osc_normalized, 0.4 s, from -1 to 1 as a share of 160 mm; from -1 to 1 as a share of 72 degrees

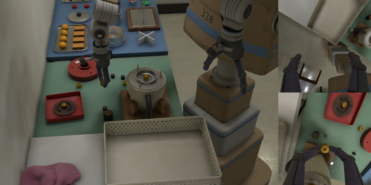R 480 -228 158, 1 0 -100, -24 -97 0, 19, tips 0 -17 146, 0 18 146. L 332 223 381, 0 0 -100, 0 -100 0, 126, tips 0 75 146, 0 -74 147. Base. Camera 1102 774 1103, -47 -59 -65, -78 63 0

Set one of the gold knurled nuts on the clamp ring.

[-0.257, 0.291, 0.385, 0.000, 0.001, 0.285, 0.94, 0.000, 0.000, 0.000, 0.000, 0.000, 0.000, 0.000, 0.000, 0.000, 0.000, 0.000, 0.000, -1.00, 0.000, 0.000, 0.000, 0.000, 0.000, 0.000, 0.000, 0.000, 0.000]
